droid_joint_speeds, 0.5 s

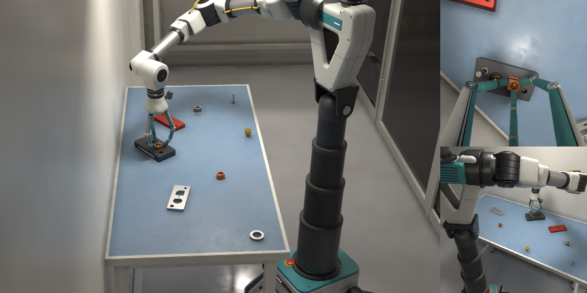R joints 56 62 -78 83 -104 71 113, 496 -376 886, 0 0 -100, 2 100 0, 22, tips 0 -17 199, 16 9 199, -14 8 200. Torso joints 526. Base. Camera 1282 1504 2113, -42 -75 -52, -88 48 1

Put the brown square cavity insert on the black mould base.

[0.00, 0.00, 0.00, -0.01, 0.00, 0.00, 0.00, 0.86, -0.001, -0.023, 0.006, 0.033, 0.021, 0.012, -0.032, 0.017, 0.011, 0.000, 0.000, 0.000, 0.000]
